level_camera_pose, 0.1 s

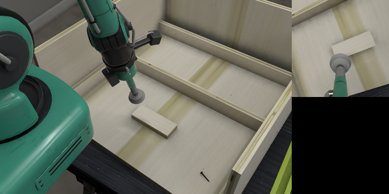R -33 603 581, 16 95 29, 57 15 -81, 40. Camera 737, -1 72 69, 100 1 0
R492651395516595529557515419040

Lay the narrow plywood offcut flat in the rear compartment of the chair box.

R495654393520594529553515417040
